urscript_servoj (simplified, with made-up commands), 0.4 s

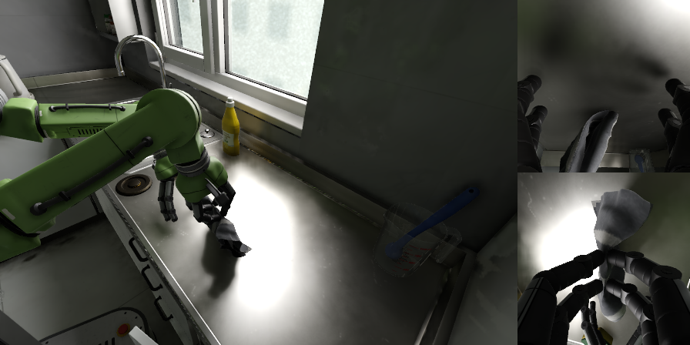R joints -17 -13 35 86 148 109 -31, 491 -60 128, 27 13 -95, -94 -20 -29, 0, tips 18 -6 146, 18 11 146, -18 9 147, -18 -8 147. L joints 1 -25 46 62 52 -83 -136, 462 93 30, 24 -44 -87, 88 48 0, 126, tips 18 72 147, 18 -72 146, -18 -72 146, -18 72 146. Torso joints 835. Camera 380 -439 513, 40 71 -59, 89 -46 5
right: servoj([-0.2932, -0.2348, 0.6073, 1.4943, 2.5805, 1.9057, -0.5340])
right: rq_move(254)
right: set_thumb([0.018, -0.006, 0.146])
right: set_index([0.018, 0.011, 0.146])
right: set_middle([-0.018, 0.009, 0.147])
right: set_ring([-0.018, -0.008, 0.147])
left: servoj([0.0162, -0.4349, 0.7968, 1.0778, 0.9031, -1.4423, -2.3700])
left: rq_move(0)
left: set_thumb([0.018, 0.072, 0.147])
left: set_index([0.018, -0.072, 0.146])
left: set_middle([-0.018, -0.072, 0.146])
left: set_ring([-0.018, 0.072, 0.146])
set_torso([0.835])

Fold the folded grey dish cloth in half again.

right: servoj([-0.3111, -0.2920, 0.5860, 1.5523, 2.5912, 1.8290, -0.4792])
right: rq_move(255)
right: set_thumb([0.018, 0.005, 0.141])
right: set_index([0.018, -0.004, 0.139])
right: set_middle([-0.018, -0.009, 0.139])
right: set_ring([-0.018, 0.011, 0.138])
left: servoj([0.0158, -0.4377, 0.7980, 1.0804, 0.9028, -1.4422, -2.3696])
